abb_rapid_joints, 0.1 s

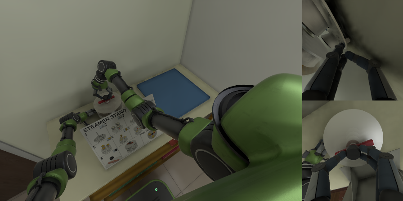R joints -6 45 61 36 -88 118, 731 -88 177, 0 0 -100, -31 -95 0, 31, tips 0 -24 144, 12 24 147, -12 24 146. L joints -7 42 30 12 -39 -84, 782 20 22, 41 -77 -49, 31 62 -72, 0, tips 0 -9 135, 12 -28 158, -12 -12 156. Torso joints 679. Base. Head -33 51. Camera 97 -41 838, 52 -34 -78, -54 -84 0
T_ROB_R: MoveAbsJ [-5.9,45.0,61.1,36.2,-88.1,118.5], vmax, fine, tool0;
T_ROB_R: g_MoveTo 30.5;
T_ROB_R: Set_thumb [0.0,-23.9,144.1];
T_ROB_R: Set_index [11.5,23.8,146.6];
T_ROB_R: Set_middle [-11.5,23.7,146.4];
T_ROB_L: MoveAbsJ [-7.0,41.6,30.1,11.5,-39.3,-84.5], vmax, fine, tool0;
T_ROB_L: g_MoveTo 0.0;
T_ROB_L: Set_thumb [0.0,-8.6,135.3];
T_ROB_L: Set_index [11.5,-28.2,157.8];
T_ROB_L: Set_middle [-11.5,-12.2,156.0];
Set_torso [678.8];
Set_base [0.0,0.0,0.0];
Set_head [-33.0,51.4];

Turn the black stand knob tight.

T_ROB_R: MoveAbsJ [-6.1,45.5,64.6,36.1,-91.1,120.9], vmax, fine, tool0;
T_ROB_R: g_MoveTo 35.3;
T_ROB_R: Set_thumb [0.0,-26.9,144.1];
T_ROB_R: Set_index [11.5,26.8,146.6];
T_ROB_R: Set_middle [-11.5,26.7,146.4];
T_ROB_L: MoveAbsJ [-7.4,40.3,32.8,10.1,-40.9,-83.6], vmax, fine, tool0;
T_ROB_L: Set_thumb [0.0,-10.6,133.9];
T_ROB_L: Set_index [11.5,-10.3,155.5];
T_ROB_L: Set_middle [-11.5,-10.3,155.5];
Set_base [0.0,-0.1,0.0];
Set_head [-33.2,51.4];
